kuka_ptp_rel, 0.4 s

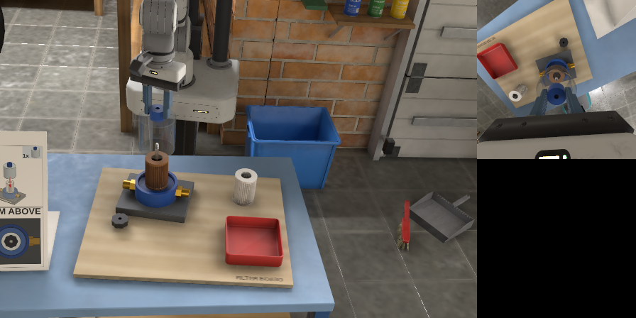R joints -4 21 87 0 71 -160, 604 42 282, 1 0 -100, -26 -96 0, 34. Torso joints 459. Base. Camera 1702 205 972, -81 2 -59, -4 99 10

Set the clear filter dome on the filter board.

PTP_REL {A1 -0.35, A2 9.34, A3 -18.03, A4 0.00, A5 8.70, A6 0.35}
GRIP(0.0)
